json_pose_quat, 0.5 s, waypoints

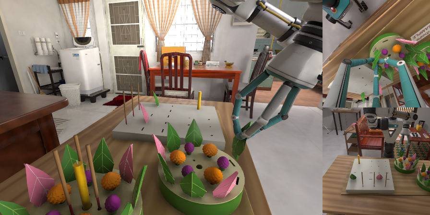R 389 76 913, 36 -11 -93, 89 35 30, 2, tips 0 -12 198, 3 4 197, -5 3 197. Camera 490 442 1105, 22 -91 -35, -97 -23 0
{"arm": {"position": [0.389, 0.076, 0.913], "rotation": [0.182, 0.567, 0.801, 0.060], "gripper": 0.002, "thumb": [0.000, -0.012, 0.198], "index": [0.003, 0.004, 0.197], "middle": [-0.005, 0.003, 0.197]}}

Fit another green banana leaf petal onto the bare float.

{"arm": {"position": [0.388, 0.076, 0.903], "rotation": [0.183, 0.564, 0.803, 0.062], "gripper": 0.037, "thumb": [-0.001, 0.019, 0.185], "index": [-0.014, -0.028, 0.181], "middle": [0.017, -0.016, 0.183]}}
